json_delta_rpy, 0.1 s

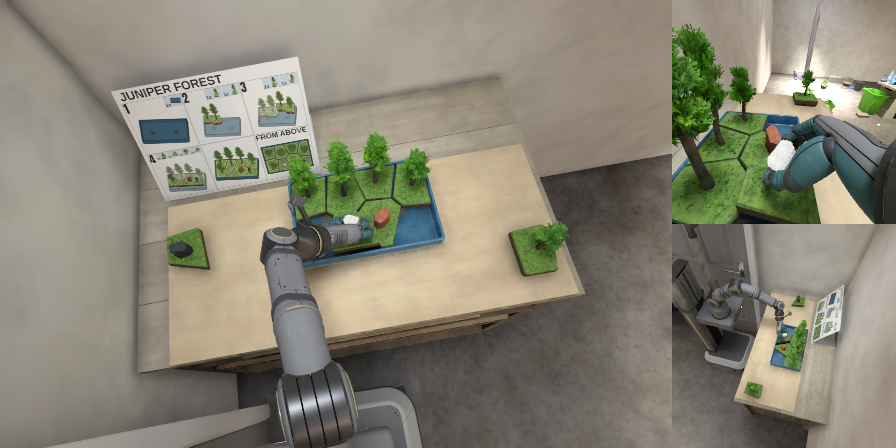R 593 -95 127, 59 -21 -78, -34 -94 0, 32, tips 13 16 105, 18 59 105, 3 64 105. Base. Camera 260 -72 961, 37 1 -93, -15 -99 -7

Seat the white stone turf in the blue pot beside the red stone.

{"arm": {"position": {"x": 0.5, "y": 0.8, "z": -3.5}, "grip": 0.22}}
